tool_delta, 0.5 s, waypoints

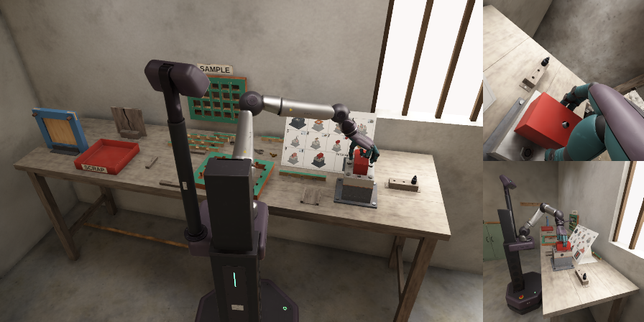R 462 872 1246, -1 100 -2, 96 0 -29, 67, tips 15 6 124, 23 88 125, 6 88 125, -10 41 63, -21 39 57. Base. Camera 1055, -3 57 82, 100 5 0

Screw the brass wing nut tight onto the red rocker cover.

R500499457500500500501t500499500i500500500m500501500r500499503l500500503 B500500500
